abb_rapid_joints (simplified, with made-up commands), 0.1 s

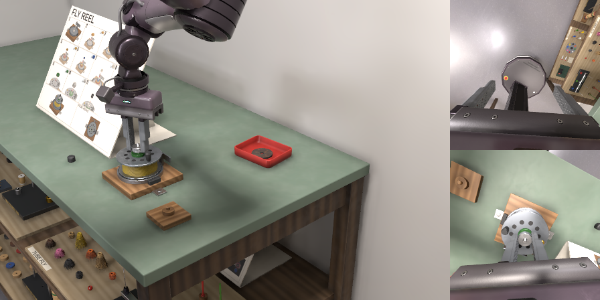R joints -2 56 -12 89 -76 -34 136, 361 -414 86, -1 0 -100, 74 68 0, 23. L joints -27 17 -24 135 12 -104 42, 271 142 191, 0 0 -100, 42 -91 0, 110. Torso joints 931. Base. Camera -707 -124 623, 81 -37 -45, -43 -90 -2
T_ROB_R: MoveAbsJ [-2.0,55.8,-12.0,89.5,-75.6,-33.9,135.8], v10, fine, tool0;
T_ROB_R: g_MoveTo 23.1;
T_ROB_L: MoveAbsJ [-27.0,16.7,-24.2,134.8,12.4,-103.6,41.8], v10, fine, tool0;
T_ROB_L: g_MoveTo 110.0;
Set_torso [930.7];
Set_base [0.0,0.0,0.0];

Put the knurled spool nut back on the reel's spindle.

T_ROB_R: MoveAbsJ [-3.0,54.1,-9.7,89.2,-75.9,-36.0,148.3], v100, fine, tool0;
T_ROB_R: g_MoveTo 34.1;
T_ROB_L: MoveAbsJ [-26.8,16.7,-24.3,134.7,12.3,-103.7,41.9], v10, fine, tool0;
